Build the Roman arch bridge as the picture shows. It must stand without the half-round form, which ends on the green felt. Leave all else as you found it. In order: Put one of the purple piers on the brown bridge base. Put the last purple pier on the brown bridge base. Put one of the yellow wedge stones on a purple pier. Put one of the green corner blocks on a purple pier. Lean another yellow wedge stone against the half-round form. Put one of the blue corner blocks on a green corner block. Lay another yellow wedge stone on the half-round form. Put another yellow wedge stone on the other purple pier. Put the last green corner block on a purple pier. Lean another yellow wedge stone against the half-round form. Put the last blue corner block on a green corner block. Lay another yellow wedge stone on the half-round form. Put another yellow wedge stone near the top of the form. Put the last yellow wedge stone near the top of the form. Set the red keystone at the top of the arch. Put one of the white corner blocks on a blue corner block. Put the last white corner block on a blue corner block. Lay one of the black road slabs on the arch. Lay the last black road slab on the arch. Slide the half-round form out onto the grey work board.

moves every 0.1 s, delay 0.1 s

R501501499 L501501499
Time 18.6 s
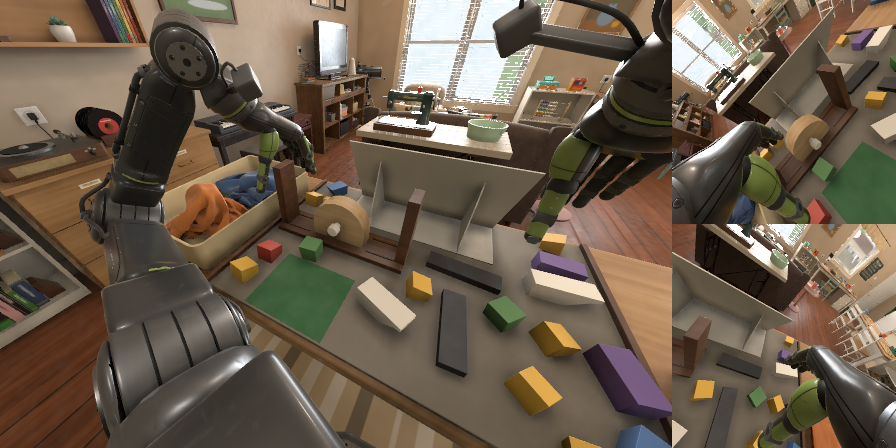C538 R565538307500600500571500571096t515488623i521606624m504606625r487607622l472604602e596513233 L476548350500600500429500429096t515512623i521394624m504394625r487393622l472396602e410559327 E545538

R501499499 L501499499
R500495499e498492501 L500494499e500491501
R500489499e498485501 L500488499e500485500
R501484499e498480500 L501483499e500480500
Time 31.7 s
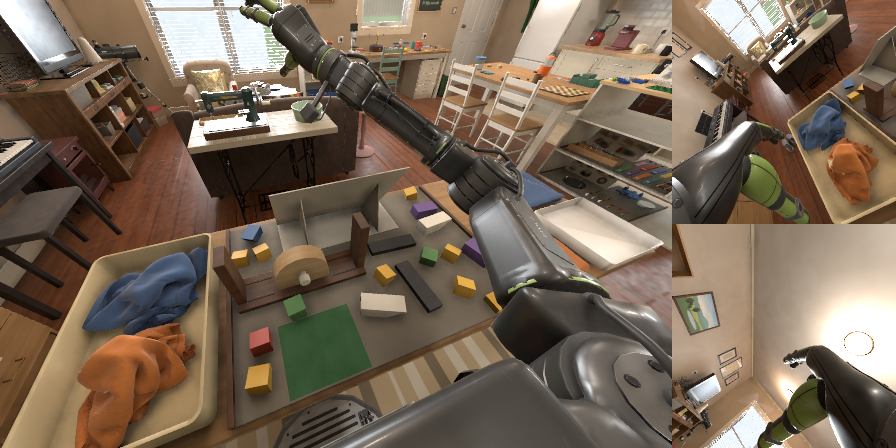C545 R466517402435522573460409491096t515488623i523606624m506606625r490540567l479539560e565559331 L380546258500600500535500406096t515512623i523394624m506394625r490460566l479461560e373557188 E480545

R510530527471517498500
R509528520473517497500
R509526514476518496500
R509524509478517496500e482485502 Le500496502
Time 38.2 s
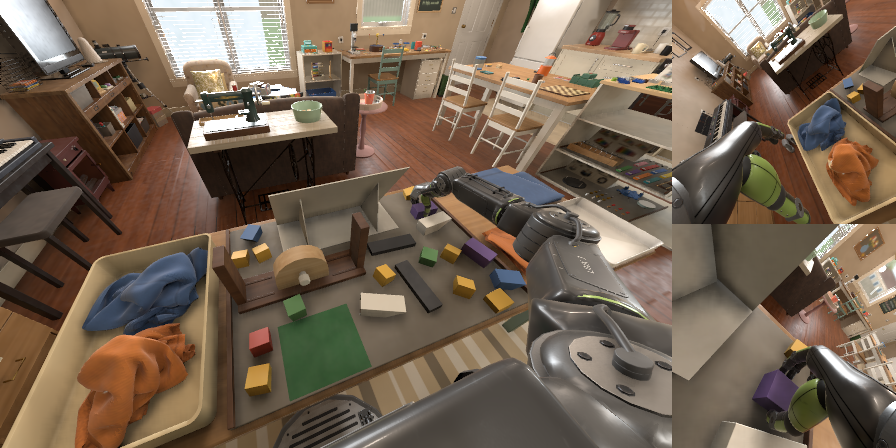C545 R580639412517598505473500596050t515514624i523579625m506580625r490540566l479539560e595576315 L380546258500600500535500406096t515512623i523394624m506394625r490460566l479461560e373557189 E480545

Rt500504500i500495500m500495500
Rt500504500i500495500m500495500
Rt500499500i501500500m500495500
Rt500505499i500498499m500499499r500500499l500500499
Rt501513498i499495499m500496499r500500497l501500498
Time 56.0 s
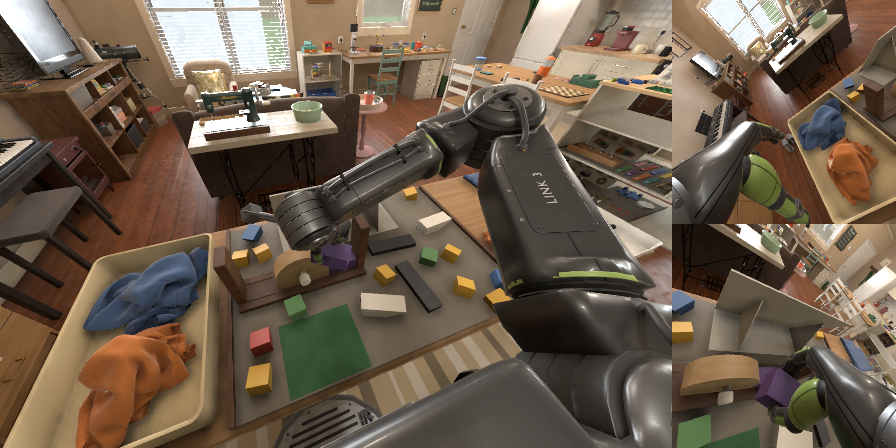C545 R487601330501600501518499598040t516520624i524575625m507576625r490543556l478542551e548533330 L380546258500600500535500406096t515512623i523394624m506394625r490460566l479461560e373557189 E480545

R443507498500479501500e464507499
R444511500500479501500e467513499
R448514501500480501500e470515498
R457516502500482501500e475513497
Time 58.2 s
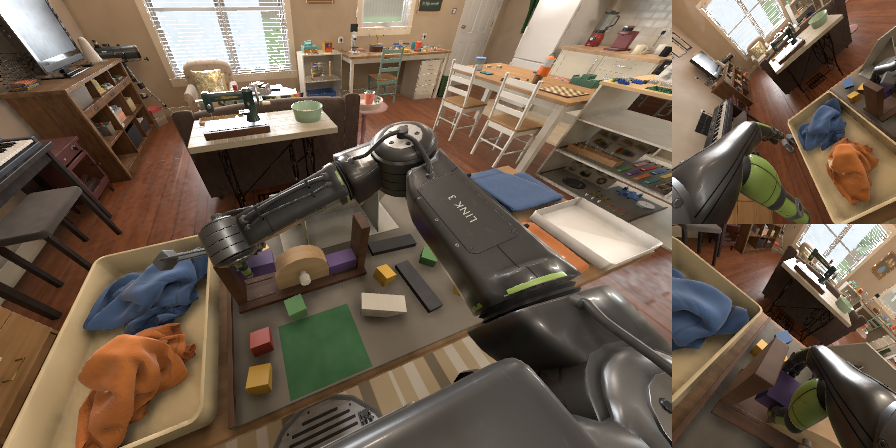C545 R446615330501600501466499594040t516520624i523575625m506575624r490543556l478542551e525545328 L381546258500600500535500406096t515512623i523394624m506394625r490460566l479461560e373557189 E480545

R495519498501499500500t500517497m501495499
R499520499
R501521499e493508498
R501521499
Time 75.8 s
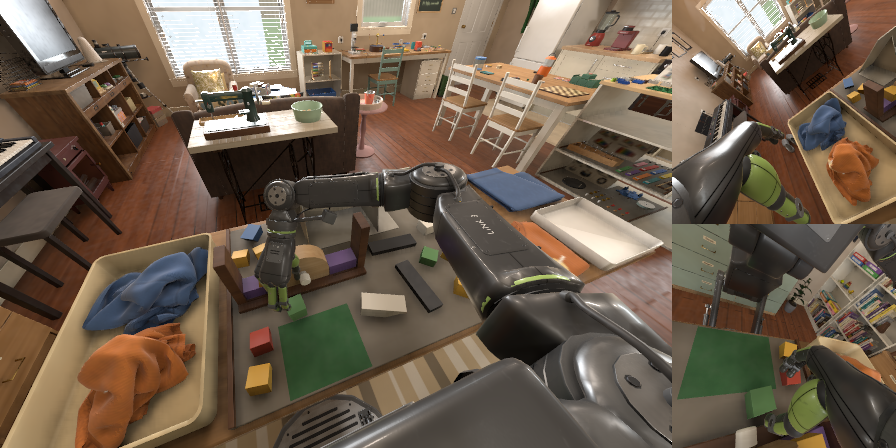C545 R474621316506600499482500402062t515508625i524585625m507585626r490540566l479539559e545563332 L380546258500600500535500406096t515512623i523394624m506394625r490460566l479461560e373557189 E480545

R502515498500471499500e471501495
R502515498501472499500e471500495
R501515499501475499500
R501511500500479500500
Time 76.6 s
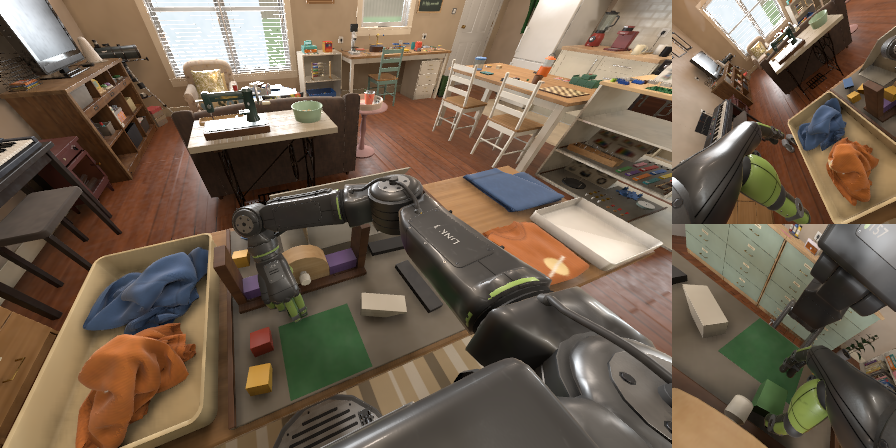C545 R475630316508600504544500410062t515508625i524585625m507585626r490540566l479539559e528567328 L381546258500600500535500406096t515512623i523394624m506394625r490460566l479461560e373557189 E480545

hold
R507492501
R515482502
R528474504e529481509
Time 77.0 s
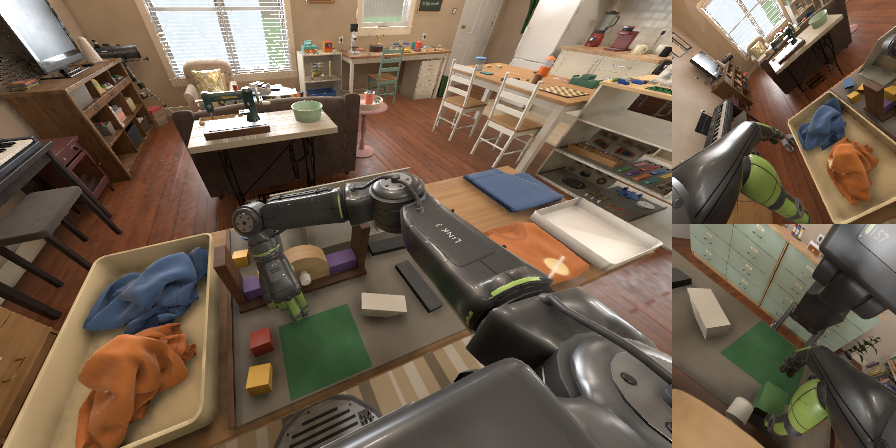C545 R476628316508600504545500411062t515508625i524585625m507585626r490540566l479539559e528566329 L381546258500600500535500406096t515512623i523394624m506394625r490460566l479461560e373557189 E480545

R541472508e540477510
R552477512e548479508
R555486514499502499500
R544493513499512499500
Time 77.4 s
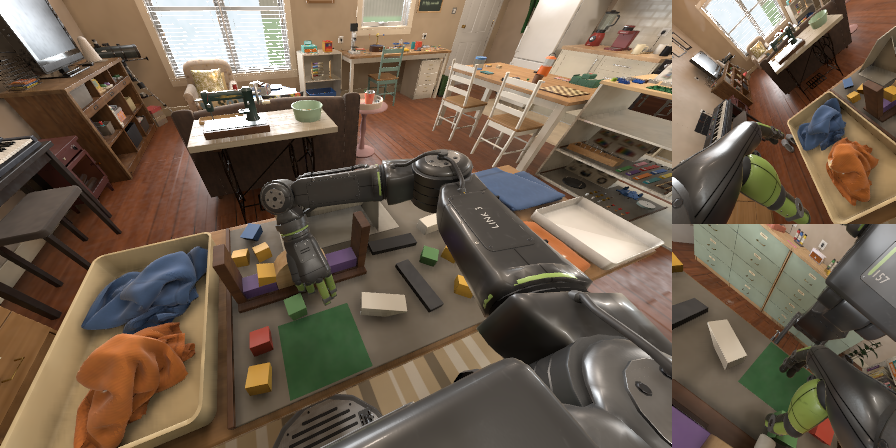C545 R495616320507600504544501410062t515508625i524585625m507585626r490540566l479539559e545557333 L381545258500600500535500406096t515512623i523394624m506394625r490460566l479461560e373556189 E480545

R530499510499523500500
R520502506500528500500
R516502505500529500500e533496494
R515502505500529500500
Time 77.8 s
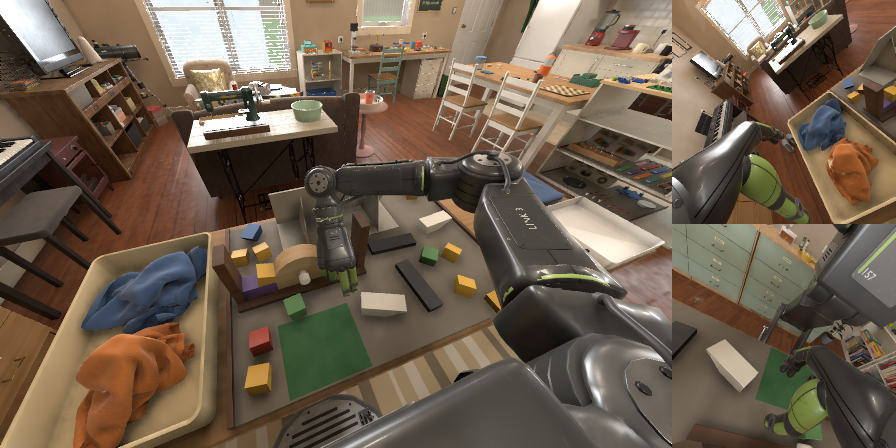C545 R507615324508600501507500400062t515508625i524585625m507585626r490540566l479539559e568557331 L380545258500600500535500406096t515512623i523394624m506394625r490460566l479461560e373557189 E480545

R515502505500530501500
R516503504500530501500
R515502504500529501500
R515503505500529500500e534498484
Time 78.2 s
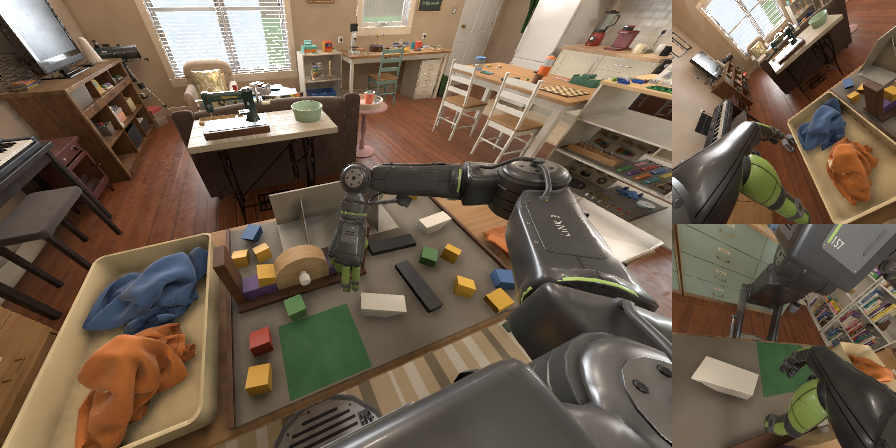C545 R513616327507600497462500407062t515508625i524585625m507585626r490540566l479539559e583558326 L380546258500600500535500406096t515512623i523394624m506394625r490460566l479461560e373557189 E480545

R515503505500529500500e532496483
R515503505500529501500e532496481
R514503504501529501500
R515503504501529500500
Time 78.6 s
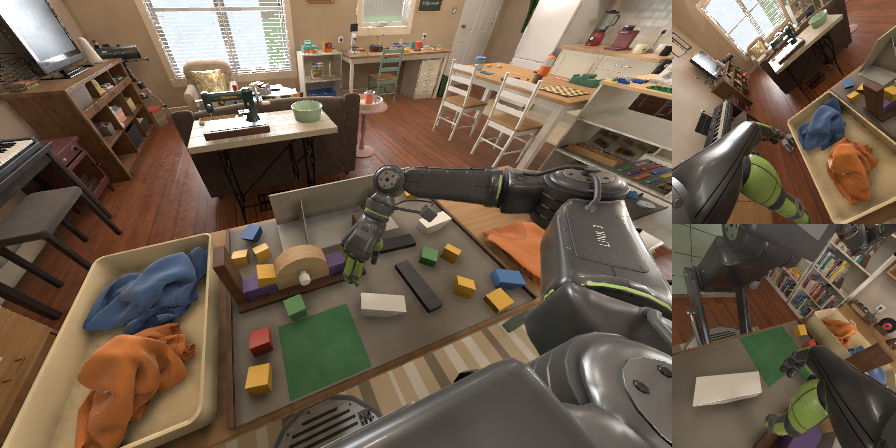C545 R519617329505600495426500433062t515508625i524585625m507585626r490540566l479539559e597557317 L380546258500600500535500406096t515512623i523394624m506394625r490460566l479461560e373557189 E480545

R515503504500529500500
R515504505500529501500
R514503505501529501500
R514503505501529500500
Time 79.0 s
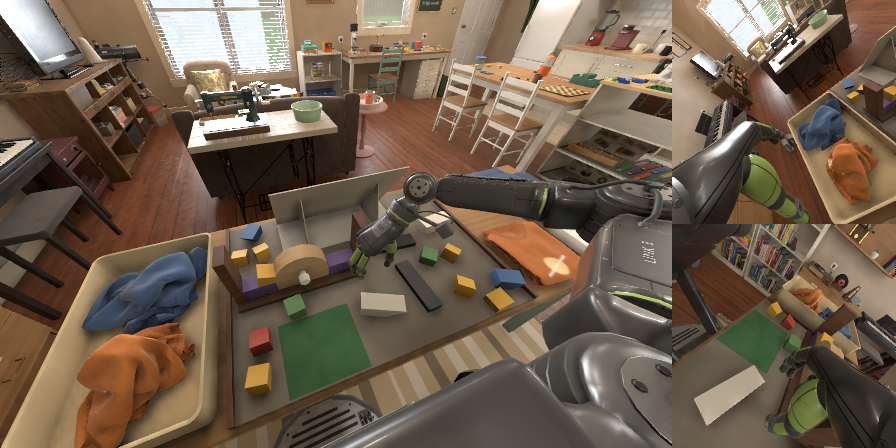C545 R524618331502600494406500466062t515508625i524585625m507585626r490540566l479539559e606557310 L380545258500600500535500406096t515512623i523394624m506394625r490460566l479461560e373557189 E480545

R514504504501529500500
R514504504501529500500
R514504505500529500500
R514504505500529500500
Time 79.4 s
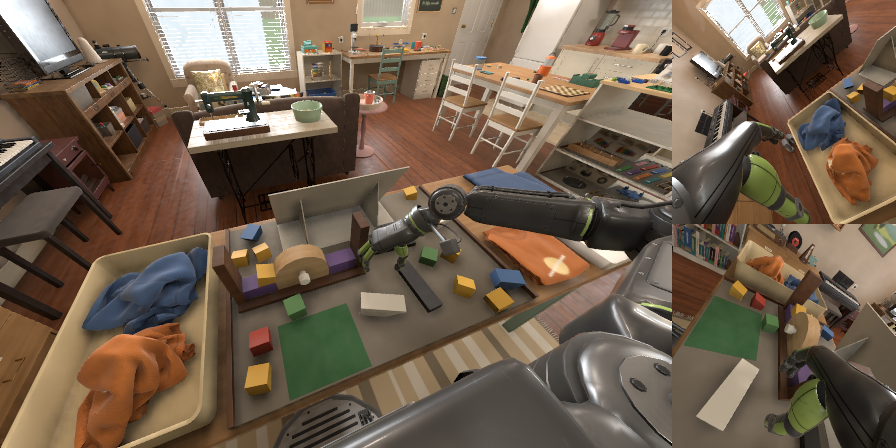C545 R530619333499600495401500510062t515508625i524585625m507585626r490540566l479539559e616557299 L380545258500600500535500406096t515512623i523394624m506394625r490460566l479461560e373557189 E480545

R514504505501529499500
R513504505501530499500
R512504505500528500500
R508503503500517500500
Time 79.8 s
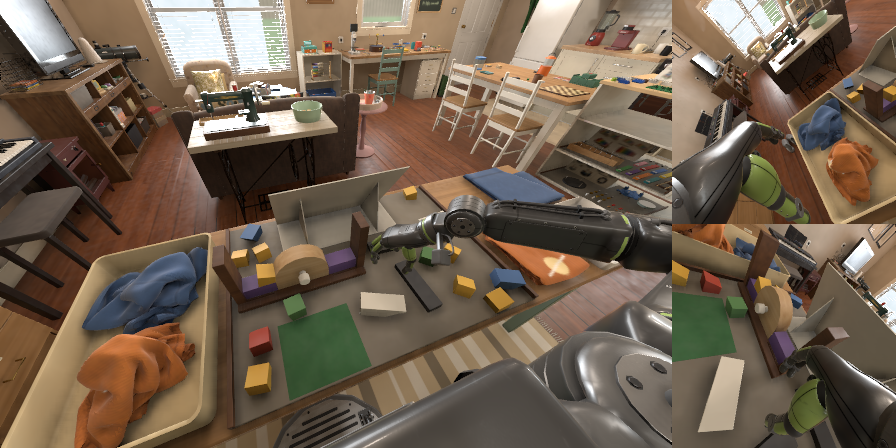C545 R536620336498600496415500552062t515508625i524585625m507585626r490540566l479539559e621556290 L380545258500600500535500406096t515512623i523394624m506394625r490460566l479461560e372557189 E480545

hold
R500501500500501500500
hold
hold
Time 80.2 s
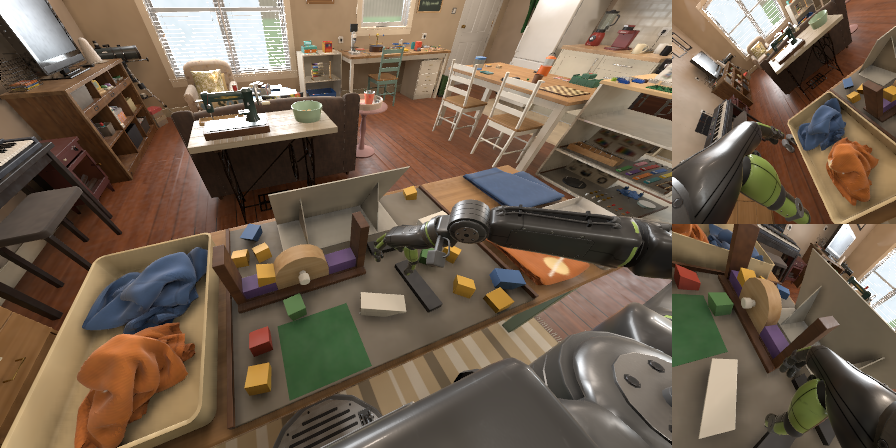C545 R537621336497600496420500560062t515508625i524585625m507585626r490540566l479539559e622556287 L380545258500600500535500406096t515512623i523394624m506394625r490460566l479461560e373557189 E480545

hold
hold
R499502501
R499503501
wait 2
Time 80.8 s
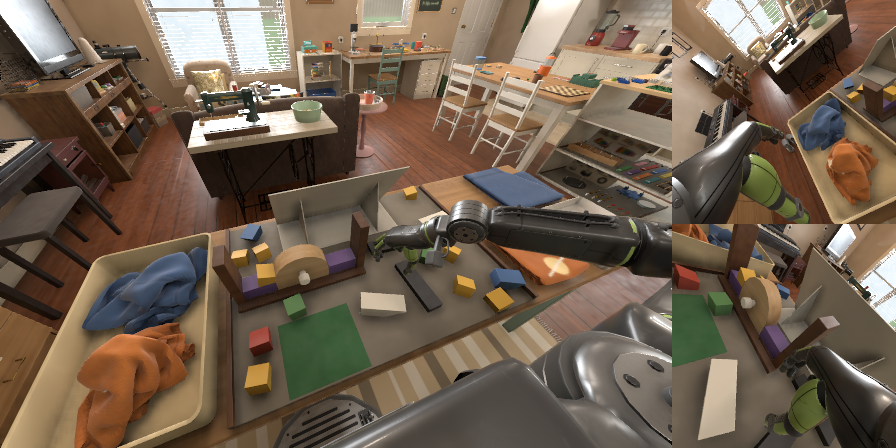C545 R537621336497600496420500560062t515508625i524585625m507585626r490540566l479539559e622556288 L380545258500600500535500406096t515512623i523394624m506394625r490460566l479461560e372557189 E480545

hold
R506503502500512500500
R511504504500525500500
R513504505501529499500
R513504505501530499500
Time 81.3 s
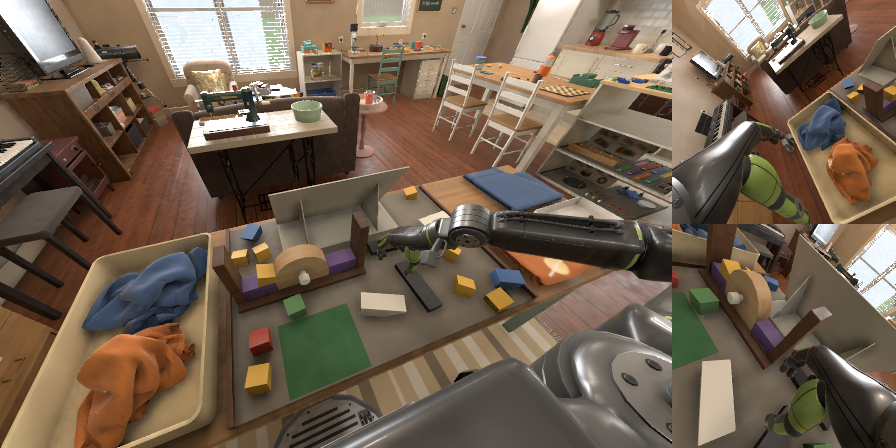C545 R539622337496600497432500574062t515508625i524585625m507585626r490540566l479539559e623556286 L380545258500600500535500406096t515512623i523394624m506394625r490460566l479461560e373557189 E480545

R513505506500530500500
R513505506500530499500
R513505506500529499500
R513505506500529499500e495500513
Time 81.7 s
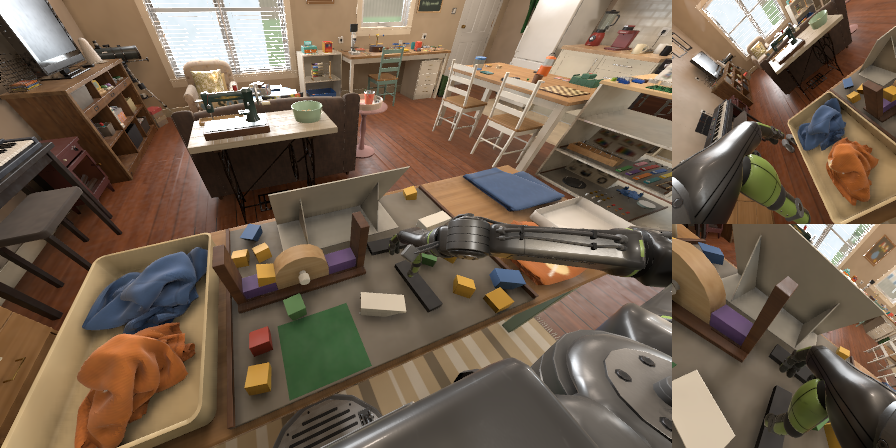C545 R545623340497600499471500596062t515508625i524585625m507585626r490540566l479539559e622557287 L380545258500600500535500406096t515512623i523394624m506394625r490460566l479461560e372557189 E480545

R513505505500530499500e492499518
R512505506500530499500e491499519
R512505506500529499500
R513505506500529499500
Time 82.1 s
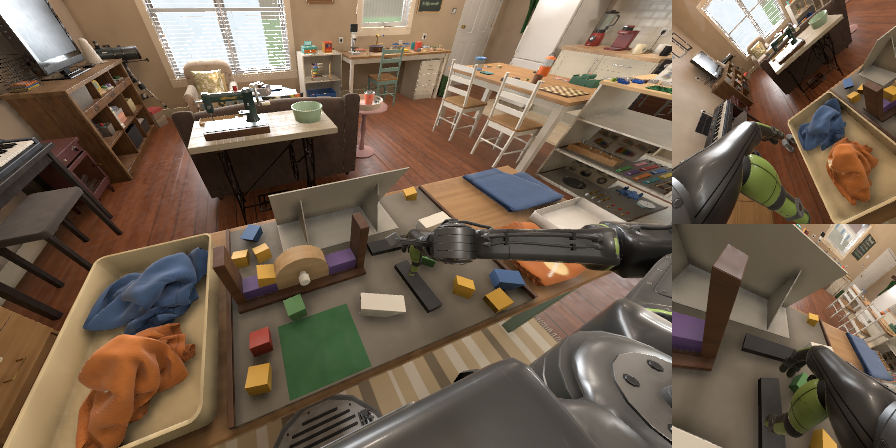C545 R551625342497600501516500599062t515508625i524585625m507585626r490540566l479539559e619558294 L380546258500600500535500406096t515512623i523394624m506394625r490460566l479461560e373557189 E480545

R513505506500530499500
R513505506499530499500
R512505507499529499500
R512504507500529499500
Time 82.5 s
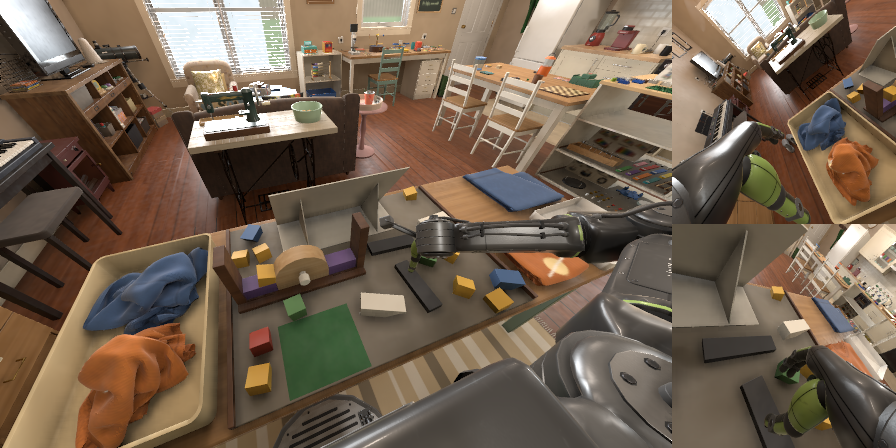C545 R557627345498600501557500582062t515508625i524585625m507585626r490540566l479539559e613559302 L380546258500600500535500406096t515512623i523394624m506394625r490460566l479461560e373557189 E480545

R512504507500529499500e488499515
R513505507499529500500e487498514
R513505507499529500500
R512504507500529499500
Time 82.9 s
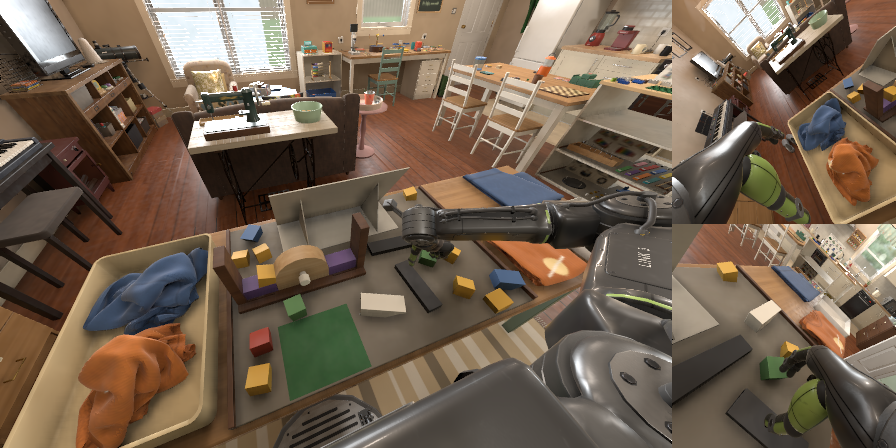C545 R562628348499600501587500549062t515508625i524585625m507585626r490540566l479539559e608560308 L380546258500600500535500406096t515512623i523394624m506394625r490460566l479461560e373557189 E480545

R512504508500529499500
R512504508499529500500
R511504509499529500500
R511504509500528500500
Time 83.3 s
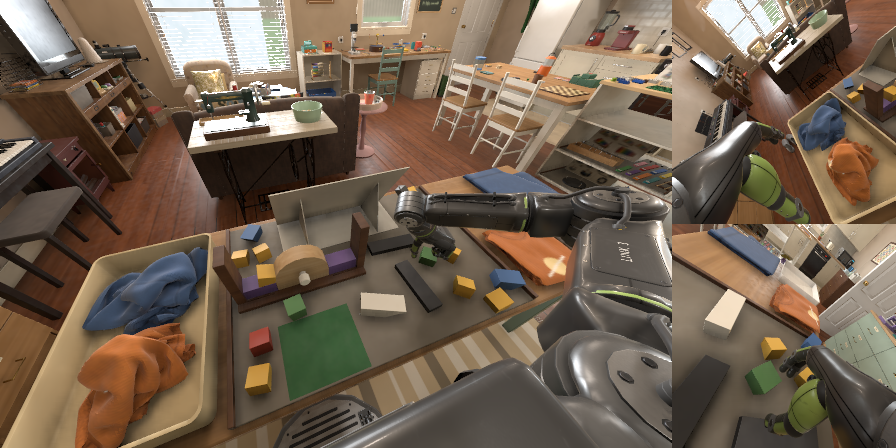C545 R567629352500600501600500507062t515508625i524585625m507585626r490540566l479539559e603561312 L380546258500600500535500406096t515512623i523394624m506394625r490460566l479461560e373557189 E480545

R510503508500525500500
R508502507500521500500
R505502506500516500500
R503502504500511500500e495498504
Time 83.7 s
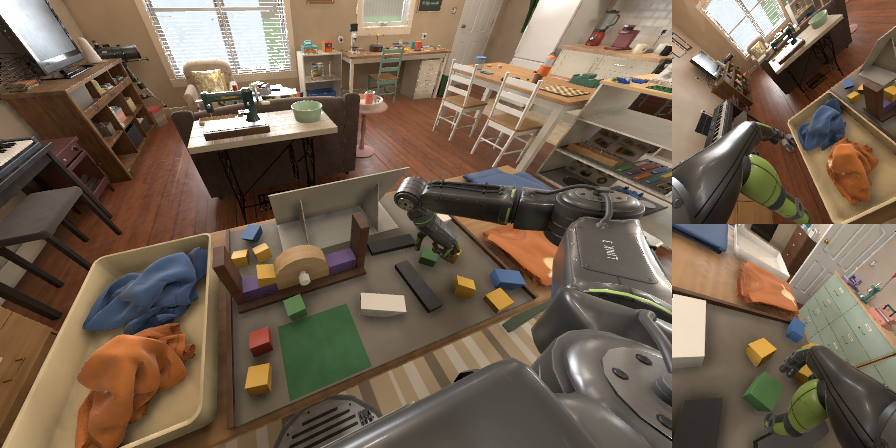C545 R571630355500600500595500469062t515508625i524585625m507585626r490540566l479539559e600563315 L380546258500600500535500406096t515512623i523394624m506394625r490460566l479461560e373557189 E480545

Re498496502
R501501500500501500500
hold
hold
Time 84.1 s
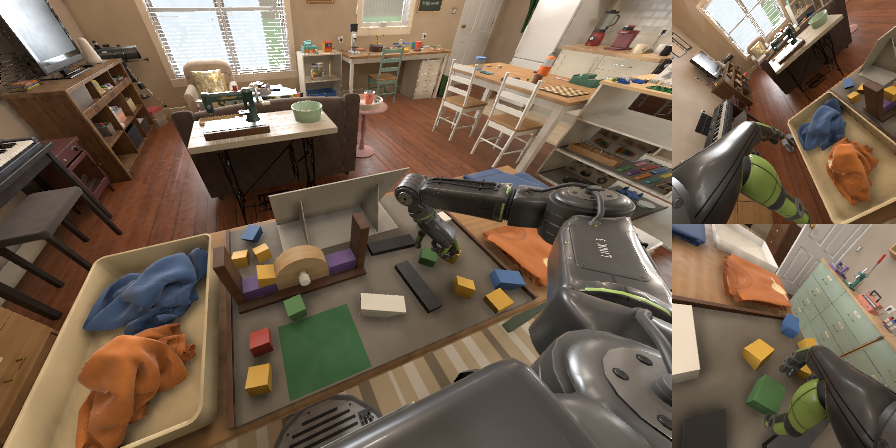C545 R572631356500600500591500459062t515508625i524585625m507585626r490540566l479539559e599563316 L380546258500600500535500406096t515512623i523394624m506394625r490460566l479461560e373557189 E480545

R500500500
hold
hold
R500500500
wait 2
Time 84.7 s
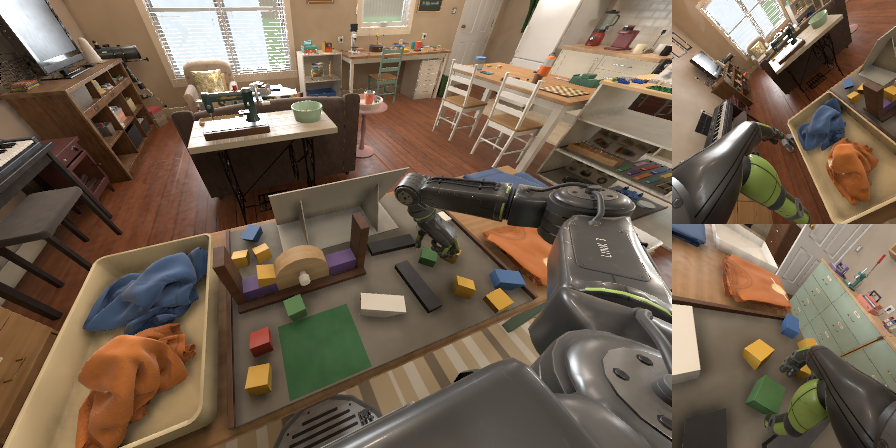C545 R572631357500600500591500459062t515508625i524585625m507585626r490540566l479539559e598563316 L380546258500600500535500406096t515512623i523394624m506394625r490460566l479461560e373557189 E480545

hold
R502507499500499500500
R502513498
R502518498
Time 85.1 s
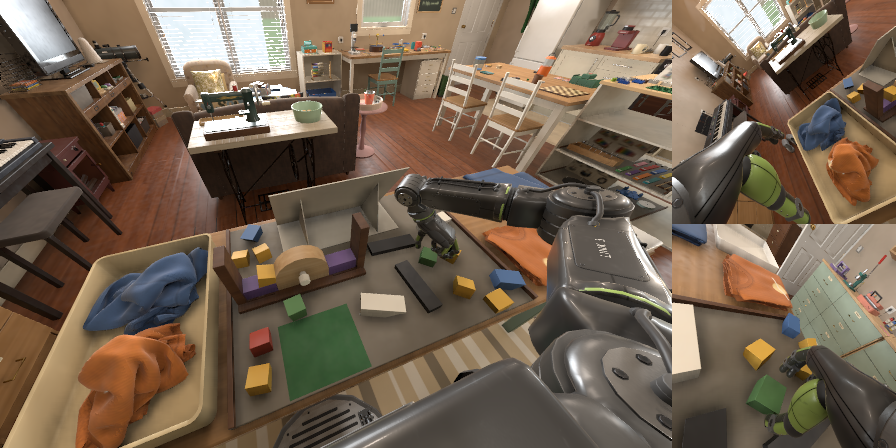C545 R572632357500600500592500460062t515508625i524585625m507585626r490540566l479539559e598564316 L380546258500600500535500406096t515512623i523394624m506394625r490460566l479461560e373557189 E480545

R501520499t500505500i500495500m500495500
R500517500
R500511500i500495500m500495500
Rt500504500i500495500m500494500
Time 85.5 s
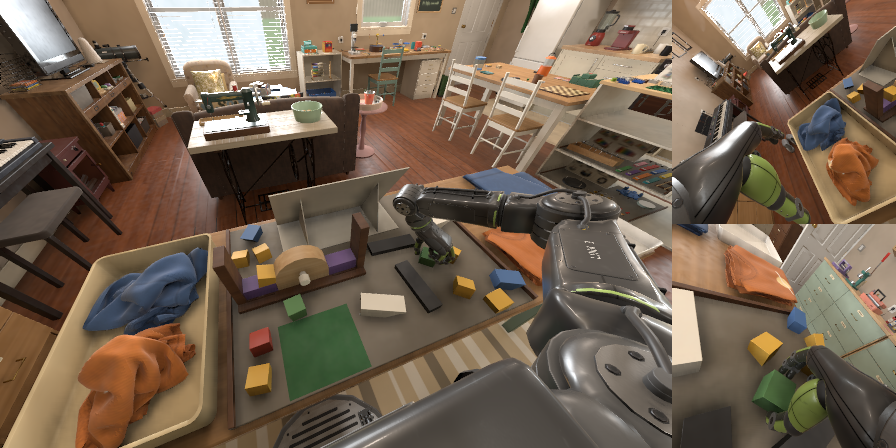C545 R572639356500600500592500460054t515512625i524581625m507581626r490540566l479539559e597566316 L380546258500600500535500406096t515512623i523394624m506394625r490460566l479461560e373557189 E480545

R501502499501499500500t500504500i500495500m500494500
Rt500504500i500495500m500494500
Rt500504500i500495500m500494500
Rt500504500i500495500m500494500
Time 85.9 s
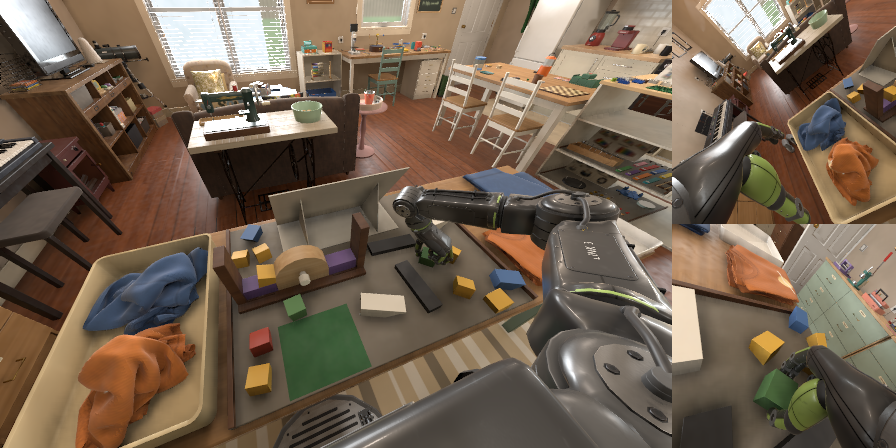C545 R573640356500600500592500461044t515516625i524575625m506574626r490540566l479539559e597567316 L380546258500600500535500406096t515512623i523394624m506394625r490460566l479461560e373557189 E480545

Rt500501500i500499500m500498499
Rt500507499i500498499m500497498r500500499l500500499
Rt500515498i499495499m500494498r500500497l500500497
Rt501519496i499492498m499491497l501500497
Rr500500497
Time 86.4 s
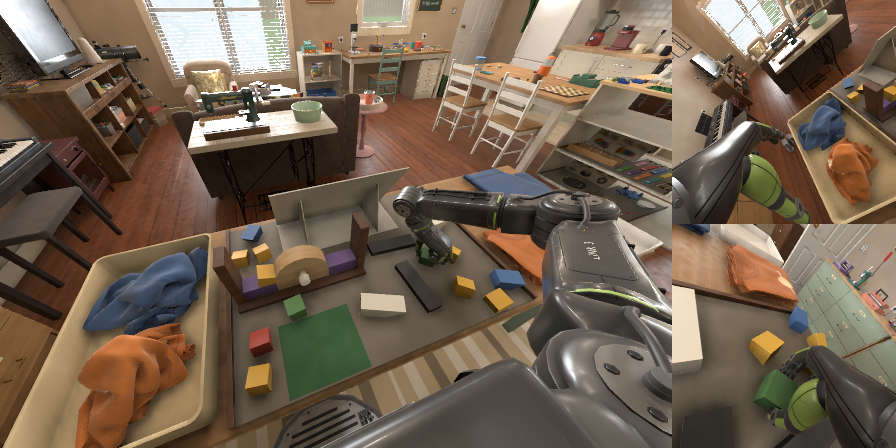C545 R573640356500600500592500461041t515517625i524573625m507573625r490540565l478539558e597567316 L380546258500600500535500406096t515512623i523394624m506394625r490460566l479461560e373557189 E480545

Rt501518496i499490498m499489497r500500497l501501498
R501501499l501500498
Rr500500497l500500498
hold
Ri499492499m500491498r500501497l500500498
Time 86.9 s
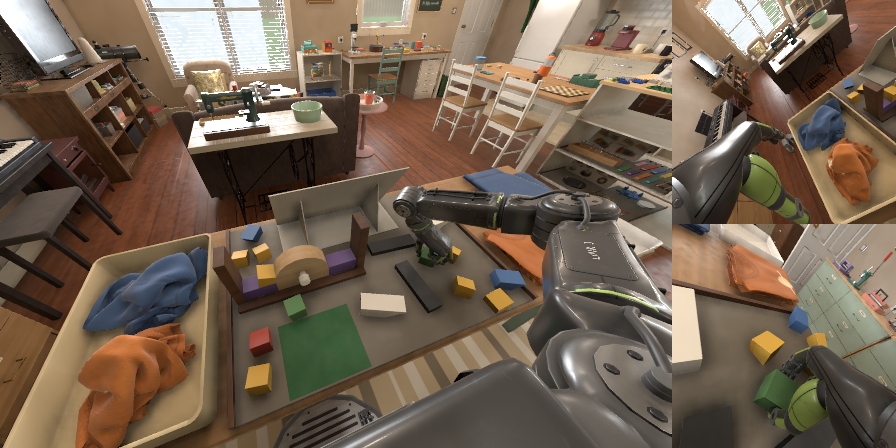C545 R573640356500600500592500461040t515517624i523572625m506572625r490540560l479540554e597567316 L380546258500600500535500406096t515512623i523394624m506394625r490460566l479461560e373557189 E480545

hold
R500496499
R500487500i500491498m500490497r499501499l500501499
R491481495500495500500
